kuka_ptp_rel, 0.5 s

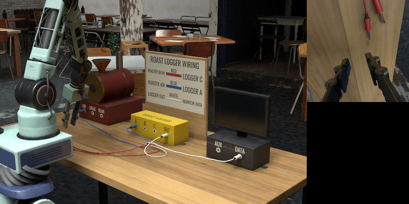R joints -5 20 22 132 28 25 -95, 337 241 98, -3 34 -94, -99 -10 -1, 36. Torso joints 344. Base. Camera -808 -1355 680, 70 67 -25, 69 -73 -1

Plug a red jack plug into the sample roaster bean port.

PTP_REL {A1 6.32, A2 -0.93, A3 2.62, A4 3.28, A5 -1.77, A6 3.35, A7 -13.51}
